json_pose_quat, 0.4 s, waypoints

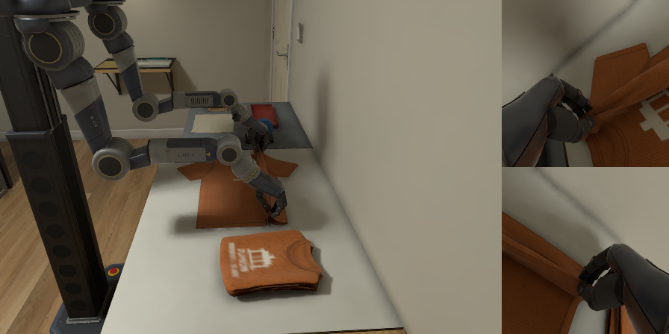R 577 -193 46, 0 -1 -100, 100 -1 0, 0, tips 16 44 122, 20 59 125, 5 59 124, -13 55 122, -28 57 109. L 580 228 46, 0 0 -100, -100 1 0, 1, tips 17 -43 122, 23 -60 126, 5 -59 124, -13 -55 122, -27 -56 109. Base. Camera 462 -1072 661, 6 88 -47, 100 -7 0
{"right": {"position": [0.577, -0.193, 0.046], "rotation": [0.004, 0.710, 0.704, -0.001], "gripper": 0.000, "thumb": [0.016, 0.044, 0.122], "index": [0.020, 0.059, 0.125], "middle": [0.005, 0.059, 0.124], "ring": [-0.013, 0.055, 0.122], "little": [-0.028, 0.057, 0.109]}, "left": {"position": [0.580, 0.228, 0.046], "rotation": [0.002, -0.705, 0.709, -0.001], "gripper": 0.001, "thumb": [0.017, -0.043, 0.122], "index": [0.023, -0.060, 0.126], "middle": [0.005, -0.059, 0.124], "ring": [-0.013, -0.055, 0.122], "little": [-0.027, -0.056, 0.109]}, "base": [0.000, 0.000, 0.000]}

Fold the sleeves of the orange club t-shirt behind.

{"right": {"position": [0.540, -0.192, 0.079], "rotation": [0.008, 0.710, 0.704, 0.009], "thumb": [0.018, 0.065, 0.111], "index": [0.021, 0.045, 0.119], "middle": [0.005, 0.052, 0.121], "ring": [-0.013, 0.056, 0.122], "little": [-0.028, 0.058, 0.109]}, "left": {"position": [0.542, 0.228, 0.079], "rotation": [0.007, -0.704, 0.710, -0.009], "gripper": 0.000, "thumb": [0.019, -0.066, 0.111], "index": [0.020, -0.042, 0.118], "middle": [0.005, -0.052, 0.121], "ring": [-0.012, -0.054, 0.121]}}
